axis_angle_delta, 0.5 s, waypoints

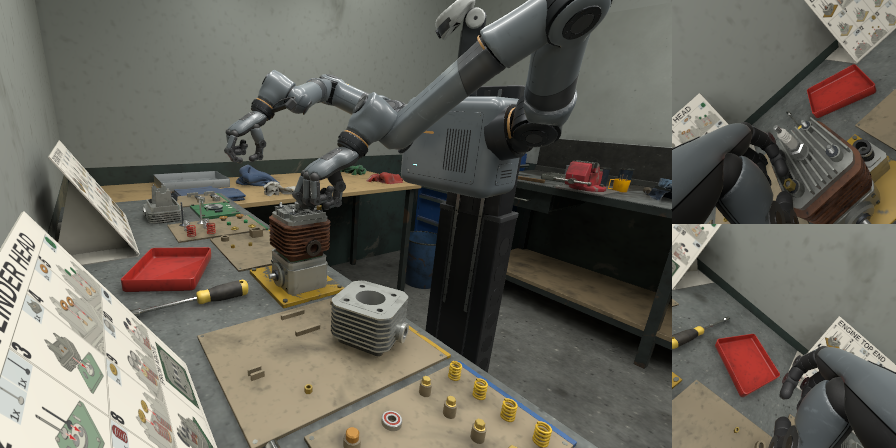R 529 -324 237, 0 0 -100, 100 -10 0, 9, tips 17 28 107, 26 64 109, 6 43 74, -13 40 67. L 523 -5 178, 0 -1 -100, -98 22 0, 6, tips 17 -30 107, 25 -62 109, 6 -44 75, -13 -40 67. Base. Camera 977 584 379, -62 -73 -29, -77 64 4

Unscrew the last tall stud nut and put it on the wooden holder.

right position: 0.0 -0.3 0.0; rotation: 0.99 0.05 0.15 0.1; thumb: 0.0 -0.1 0.0; index: 0.0 0.0 0.0; middle: 0.0 0.0 0.0; ring: 0.0 0.0 -0.1
left position: 0.0 -0.2 0.1; rotation: -0.03 0.21 -0.98 0.6; gripper: 0.4; thumb: 0.0 -0.2 0.0; index: 0.0 0.3 0.0; middle: 0.0 0.0 0.0; ring: 0.0 0.0 0.0
